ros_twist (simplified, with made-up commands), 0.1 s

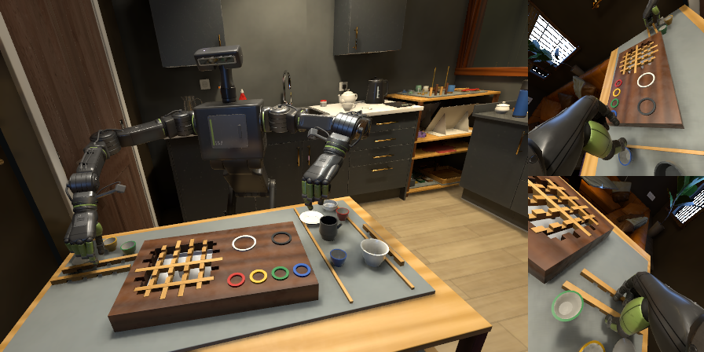R 607 -300 51, -1 1 -100, 95 33 0, 16, tips 15 25 124, 15 68 125, 7 44 75, -10 40 66, -21 39 59. L 517 341 179, 5 0 -100, -72 69 -3, 14, tips 15 -27 125, 16 -67 126, 6 -44 74, -10 -41 66, -22 -39 59. Base. Camera 1158 303 536, -91 -14 -39, -12 99 -7

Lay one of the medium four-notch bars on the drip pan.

right_twist: {linear: {x: -0.006, y: 0.000, z: -0.061}, angular: {x: -0.01, y: -0.04, z: 0.14}}
right_gripper: {position: 0.008}
right_thumb: {thumb_x: 0.001, thumb_y: 0.031, thumb_z: 0.000}
right_index: {index_x: 0.000, index_y: -0.026, index_z: 0.000}
right_middle: {middle_x: 0.000, middle_y: 0.000, middle_z: 0.000}
right_ring: {ring_x: 0.000, ring_y: 0.000, ring_z: 0.000}
right_little: {little_x: 0.000, little_y: 0.000, little_z: 0.000}
left_twist: {linear: {x: 0.000, y: 0.000, z: 0.000}, angular: {x: 0.00, y: 0.00, z: 0.00}}
left_gripper: {position: 0.014}
left_thumb: {thumb_x: 0.000, thumb_y: 0.000, thumb_z: 0.000}
left_index: {index_x: 0.000, index_y: 0.000, index_z: 0.000}
left_middle: {middle_x: 0.000, middle_y: 0.000, middle_z: 0.000}
left_ring: {ring_x: 0.000, ring_y: 0.000, ring_z: 0.000}
left_little: {little_x: 0.000, little_y: 0.000, little_z: 0.000}
cmd_vel: {linear: {x: 0.000, y: 0.000}, angular: {z: 0.00}}
